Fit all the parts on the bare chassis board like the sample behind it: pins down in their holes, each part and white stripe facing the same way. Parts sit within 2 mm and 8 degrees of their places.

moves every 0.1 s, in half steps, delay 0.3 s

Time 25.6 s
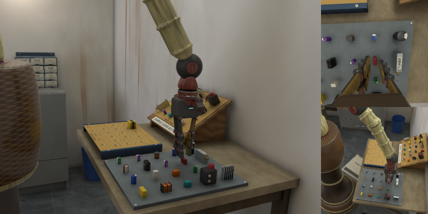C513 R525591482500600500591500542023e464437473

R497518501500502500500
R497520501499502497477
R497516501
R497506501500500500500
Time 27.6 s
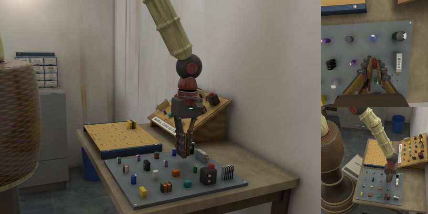C513 R524589484500600500594500535011e463435475

R427496596500580500500
R426496597502584501500
R427496596502584501500
R430498595503584499500
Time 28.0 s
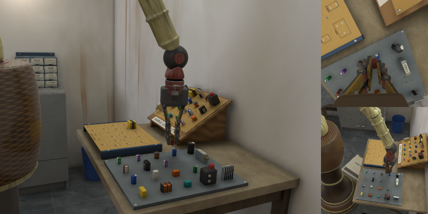C513 R512586502501600499599499487011e456429486

R427504596503584499500
R431510593502580501500
R443516575502566501500
R457516553502548501500
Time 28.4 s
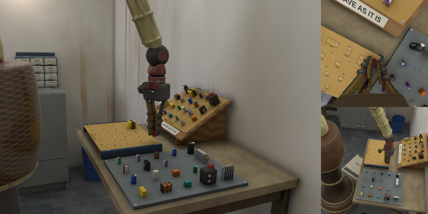C513 R497586523501600499573499431011e449427500

R475510527503528502500
R492504509
hold
hold
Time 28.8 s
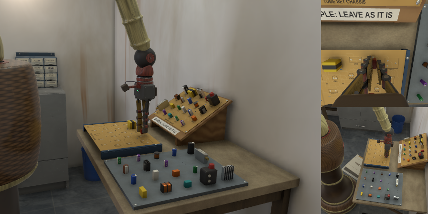C513 R488590535500600499542499409011e445429508

hold
hold
hold
hold
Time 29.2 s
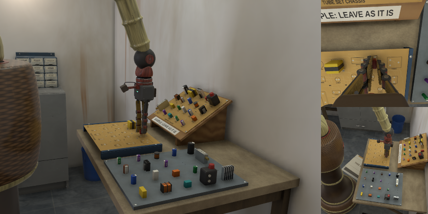C513 R488590536500600500542500409011e445429508

hold
R499498497
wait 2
R498496499
hold
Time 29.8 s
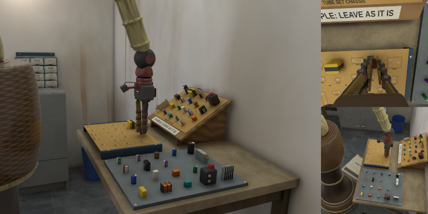C513 R488590535500600500542500409011e445429508

R498498499
R501500498
R501502498
R498500499
R496500499501502498500
R497498498
